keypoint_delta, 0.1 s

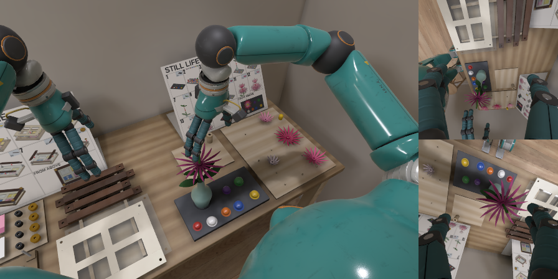R 0 450 410, -4 100 0, -63 -3 -78, 126, tips 0 -73 146, 12 71 147, -12 71 147. L -265 406 345, 18 98 6, -32 1 95, 126, tips 0 75 145, 12 -74 147, -12 -74 147. Base. Camera 750, -1 75 66, 100 1 0

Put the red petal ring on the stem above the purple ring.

Rt500499499i500503499m500503499 L500500500500500500500500500 B500500500
